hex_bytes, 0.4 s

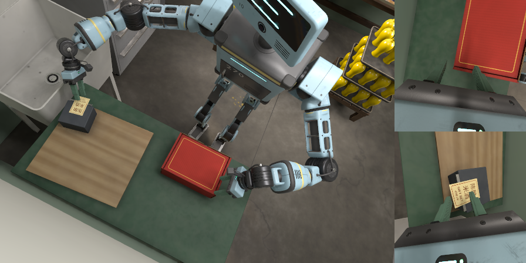R -365 1026 553, 13 79 -60, -17 -58 -80, 42. L 259 969 157, -50 87 -2, 42 26 87, 62. Base. Camera 1137, 15 92 37, 99 -17 0

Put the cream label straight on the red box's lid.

80C8308838008008009E48008008008008008006FF800800800
